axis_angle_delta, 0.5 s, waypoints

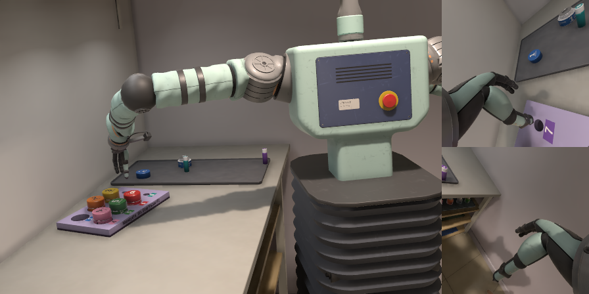R 370 -134 167, 0 0 -100, 100 0 0, 81, tips 13 -10 103, 18 89 104, 3 90 105. L 305 656 76, 1 0 -100, -92 -40 -1, 60, tips 13 -3 104, 20 -76 105, 5 -75 105. Base. Camera -1291 415 544, 97 -5 -25, -7 -99 -8

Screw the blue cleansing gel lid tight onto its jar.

right position: 1.0 -0.2 -0.4; rotation: 0.23 0.97 -0.07 0.6; thumb: 0.0 0.0 0.0; middle: 0.0 0.0 0.0
left position: 0.9 -0.2 -0.2; rotation: 0.22 0.98 -0.02 0.6; gripper: 5.9; thumb: 0.0 0.0 0.0; index: 0.0 0.0 0.0; middle: -0.1 0.0 0.0
base: 11.9 -3.3 0.0
